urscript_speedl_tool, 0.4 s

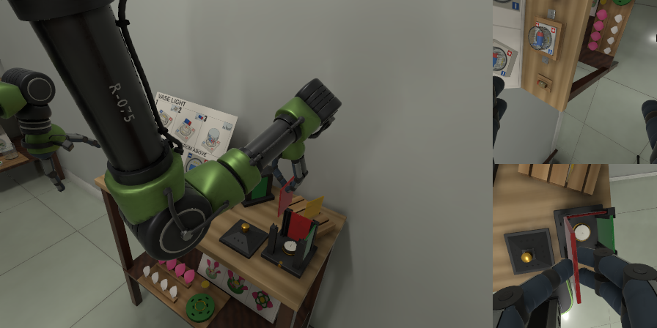R 127 404 568, 17 99 3, 79 -12 -60, 0, tips 0 -8 145, 12 8 146, -12 7 146. L -447 429 653, 21 86 46, -37 50 -78, 126, tips 0 75 145, 12 -74 147, -12 -74 147. Camera 1457, 3 52 85, 100 -6 0

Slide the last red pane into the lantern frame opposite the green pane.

speedl(in_tool([-0.006, -0.005, 0.014, 0.02, 0.00, -0.01]), a=5) # right
rq_move(255) # right
set_thumb([0.000, 0.000, 0.000]) # right
set_index([0.000, 0.000, 0.000]) # right
set_middle([0.000, 0.000, 0.000]) # right
speedl(in_tool([0.000, -0.001, 0.001, 0.00, 0.00, 0.00]), a=5) # left
rq_move(0) # left
set_thumb([0.000, 0.000, 0.000]) # left
set_index([0.000, 0.000, 0.000]) # left
set_middle([0.000, 0.000, 0.000]) # left
